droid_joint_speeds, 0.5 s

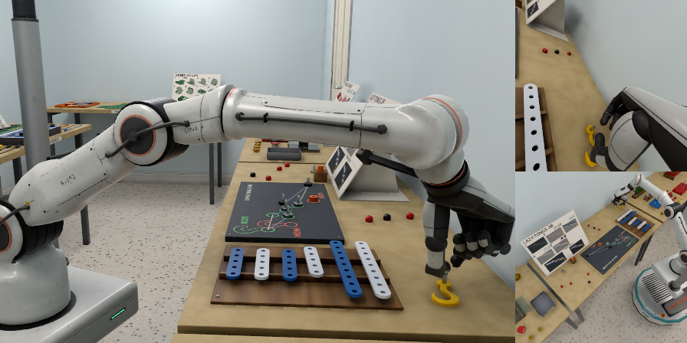R joints -5 50 41 13 81 -88, 817 200 30, 3 4 -100, 46 89 5, 8, tips 24 46 154, 25 88 156, 9 61 105, -14 57 94, -31 56 84. Torso joints 300. Base. Camera 817 -594 372, -40 89 -24, 91 41 1

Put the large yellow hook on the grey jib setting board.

[-0.01, -0.01, 0.05, 0.02, -0.05, 0.01, 0.94, 0.000, 0.000, 0.000, 0.000, 0.000, 0.000, 0.000, 0.000, 0.000, 0.000, 0.000, 0.000, 0.000, 0.000, 0.000, 0.000, 0.000, 0.000, 0.000]
